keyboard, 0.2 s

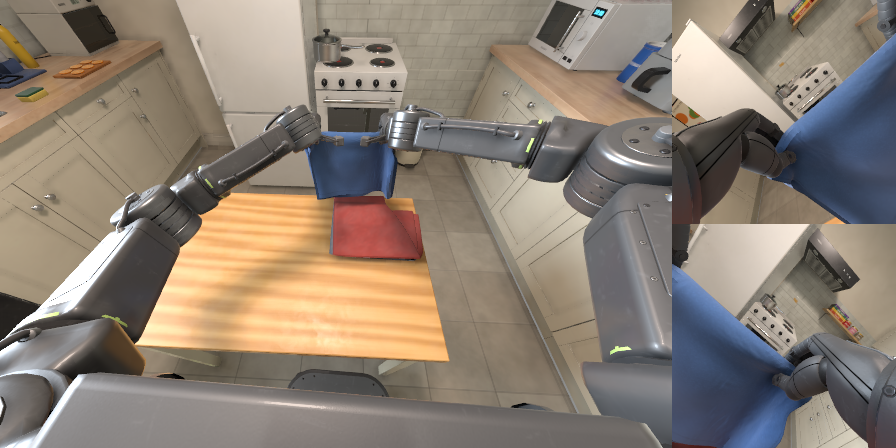R 129 351 567, 1 91 42, 2 -42 91, 1, tips 15 37 102, 18 52 106, 3 50 105, -11 45 103, -23 46 92. L -56 353 571, 0 91 41, -1 41 -91, 2, tips 15 -36 102, 18 -52 106, 5 -49 105, -11 -45 103, -23 -44 92. Base. Head 4 52. Camera 643, 0 79 61, 100 0 0

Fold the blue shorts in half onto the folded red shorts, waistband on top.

R> d20 f1 w14 i1 x1 L> d19 f1 w14 i2 x2
